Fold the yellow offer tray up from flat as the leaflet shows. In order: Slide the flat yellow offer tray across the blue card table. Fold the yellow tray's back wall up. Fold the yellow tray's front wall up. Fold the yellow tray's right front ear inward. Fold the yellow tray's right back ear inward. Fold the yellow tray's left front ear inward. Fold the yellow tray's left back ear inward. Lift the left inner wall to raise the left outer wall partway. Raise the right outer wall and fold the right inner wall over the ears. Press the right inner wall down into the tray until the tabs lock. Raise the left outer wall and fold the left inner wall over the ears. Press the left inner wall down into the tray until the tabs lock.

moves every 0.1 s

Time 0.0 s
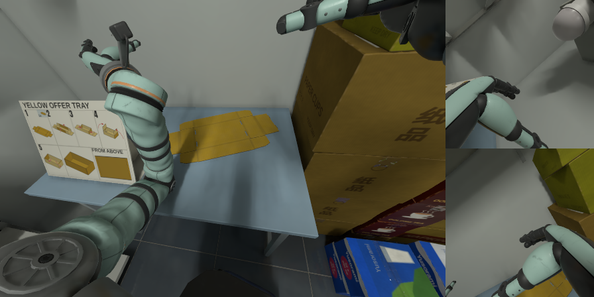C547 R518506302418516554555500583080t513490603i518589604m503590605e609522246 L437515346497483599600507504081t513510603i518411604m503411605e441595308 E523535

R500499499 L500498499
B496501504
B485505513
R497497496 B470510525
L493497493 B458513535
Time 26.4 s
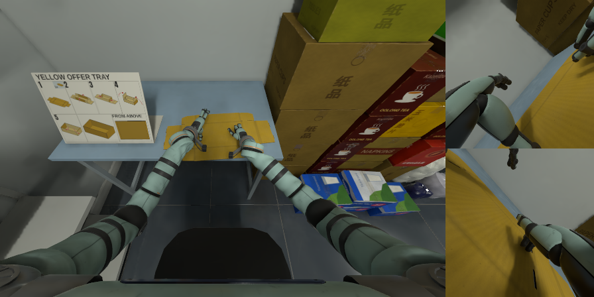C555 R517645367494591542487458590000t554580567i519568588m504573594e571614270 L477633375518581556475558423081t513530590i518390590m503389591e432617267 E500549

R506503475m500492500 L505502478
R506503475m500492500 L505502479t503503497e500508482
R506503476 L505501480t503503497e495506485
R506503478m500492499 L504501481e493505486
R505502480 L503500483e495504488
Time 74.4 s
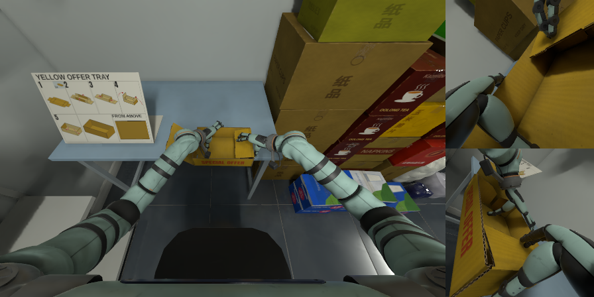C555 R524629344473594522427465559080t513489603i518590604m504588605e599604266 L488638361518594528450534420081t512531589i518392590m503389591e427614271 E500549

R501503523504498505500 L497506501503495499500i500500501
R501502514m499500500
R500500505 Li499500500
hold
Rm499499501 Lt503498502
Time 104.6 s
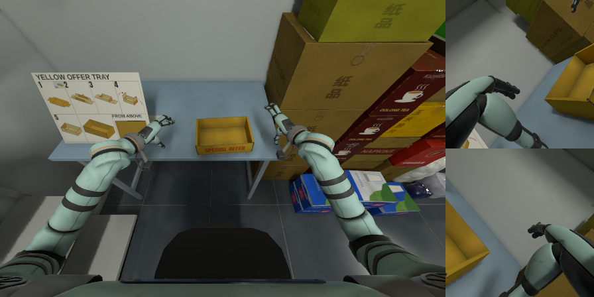C555 R544605351480581556474441576080t513469589i518610590m503611591e593614252 L447604340521584550467555423081t513510603i518411604m504411605e391608244 E500549

hold
hold
hold
R501498497 L500498497
R501498497 L499497497
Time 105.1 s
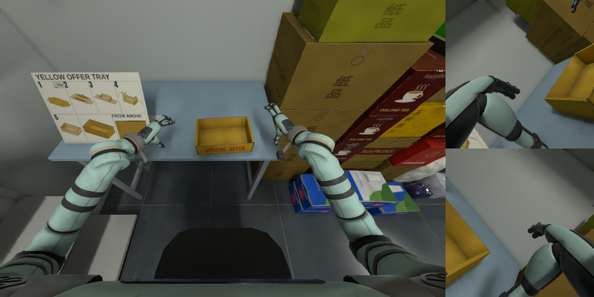C555 R544605351480581556474441576080t513469589i518610590m503611591e594614252 L447604339521584550467555423081t513510603i518411604m504411605e391608243 E500549

hold
L500499499
hold
hold
hold
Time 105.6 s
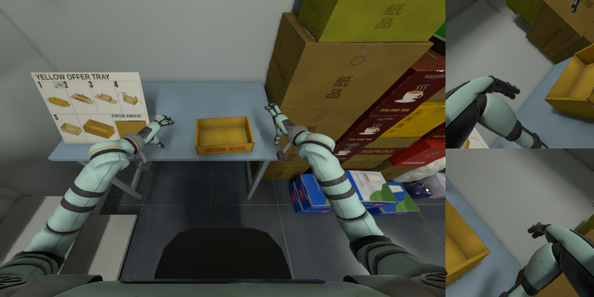C555 R544605351480581556474441576080t513469589i518610590m503611591e594614251 L447604339521584550467555423081t513510603i518411604m504411605e391608243 E500549

hold
hold
hold
hold
hold
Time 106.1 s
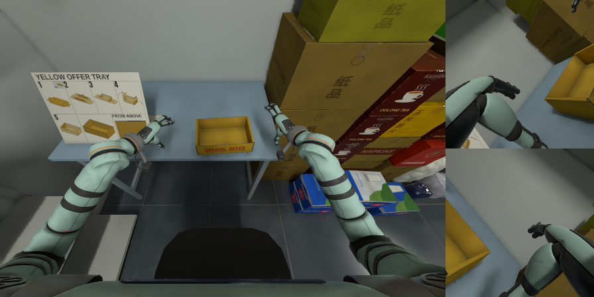C555 R544605351480581556474441576080t513468589i518610590m503611591e594614251 L447604339521584550467555423081t513510603i518411604m504411605e391608243 E500549

done
